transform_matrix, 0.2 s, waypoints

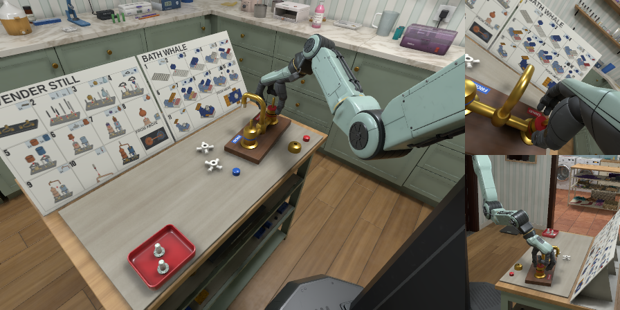R 126 -651 92, 0 0 -100, 57 -82 0, 45, tips 16 21 149, 31 84 149, 8 85 150, -13 48 80. Base. Camera 466 116 561, -20 -73 -65, -97 23 4
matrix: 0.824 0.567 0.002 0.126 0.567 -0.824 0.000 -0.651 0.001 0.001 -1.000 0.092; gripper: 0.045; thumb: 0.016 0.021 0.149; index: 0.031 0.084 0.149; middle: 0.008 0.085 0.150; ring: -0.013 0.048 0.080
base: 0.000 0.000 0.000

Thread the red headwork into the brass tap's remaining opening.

matrix: 0.824 0.566 0.004 0.130 0.566 -0.824 -0.001 -0.633 0.002 0.003 -1.000 0.092; gripper: 0.035; thumb: 0.021 0.031 0.148; index: 0.031 0.084 0.150
base: 0.000 0.000 0.001
